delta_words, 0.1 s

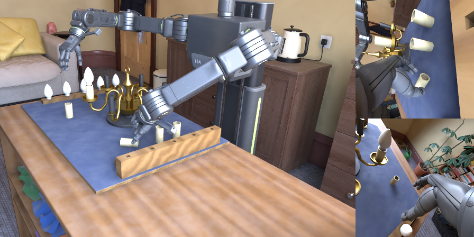R -408 337 1260, 0 100 0, -45 0 -89, 73, tips 13 -4 104, 20 82 105, 5 82 105, -9 34 56, -18 33 50. L -114 472 920, -52 85 5, -8 1 -100, 42, tips 12 -12 105, 20 -66 105, 6 -67 105, -9 -34 55, -18 -33 50. Base. Camera 521, 2 40 92, 100 -4 0

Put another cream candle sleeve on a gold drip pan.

R right 0 close 1t500500500i500500500m500500500r500500500l500500500 L left 11 down 18 away 1 tipaway 0 close 10t500495500i500505500m500505500r500500499l499500499 B500500500
